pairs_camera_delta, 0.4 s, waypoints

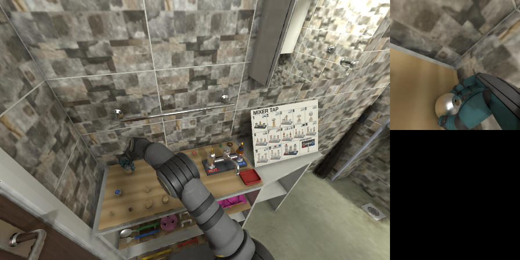R -331 187 770, 0 78 63, -91 -26 33, 36, tips 13 13 104, 20 62 105, 5 61 105. Camera 667, 0 -78 -63

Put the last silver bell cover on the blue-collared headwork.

position x=+55 y=-42 z=-25 rotation rx=+0.1 ry=+1.1 rz=+0.8 grip=-15 thumb thumb_x=+0 thumb_y=+13 thumb_z=-2 index index_x=+0 index_y=-4 index_z=-1 middle middle_x=+0 middle_y=-5 middle_z=-1
